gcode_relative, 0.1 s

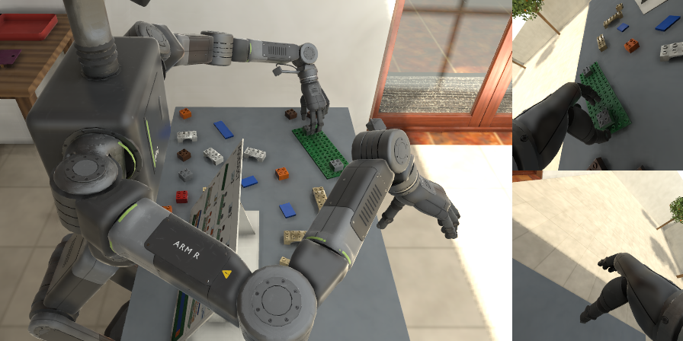R 568 -146 1047, 0 0 -100, 100 0 0, 96, tips 15 -12 123, 21 106 124, 4 106 125, -13 107 122, -28 104 102. L 455 489 807, 0 0 -100, -35 93 0, 62, tips 15 -8 124, 23 -85 125, 6 -85 125, -10 -41 63, -22 -40 58. Base. Camera 258 -676 1688, 1 73 -69, 100 -1 0

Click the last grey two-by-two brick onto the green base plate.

T2 G91 G1 X-18.4 Y-9.4 Z3.8 A0.1 B-0.1 C-3.3 S62.2
T2 M100 (ring) 0.0 0.0 1.6
